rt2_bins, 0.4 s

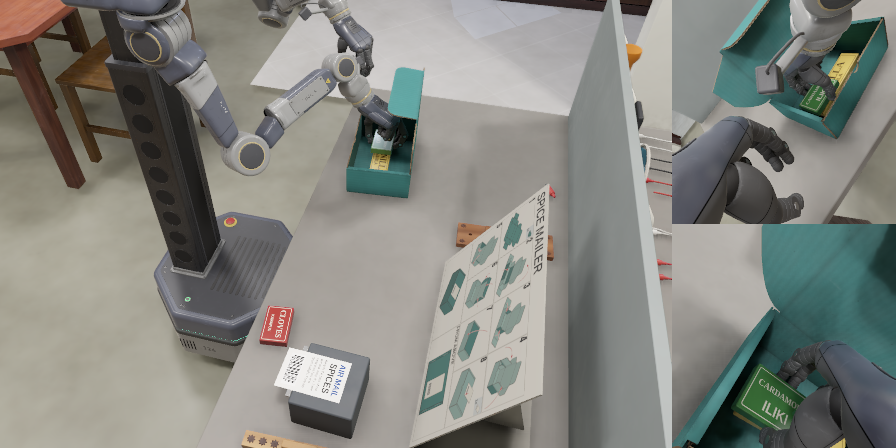R 503 36 42, -1 0 -100, 100 8 -1, 48, tips 16 14 124, 24 77 125, 5 77 125, -10 43 56, -22 42 51. L 383 187 137, 0 0 -100, -91 42 0, 31, tips 15 -24 124, 23 -70 125, 6 -70 125, -10 -41 66, -22 -39 60. Base. Camera 698 -1132 942, -19 67 -72, 97 26 -1

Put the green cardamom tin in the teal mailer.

0 128 128 124 128 128 128 166 127 129 128 128 128 128 128 128 128 128 128 128 128 128 128 128 128 128 128 128 128 172 128 128 128 128 128 128 128 128 128 128 128 128 128 128 128 128 128 128
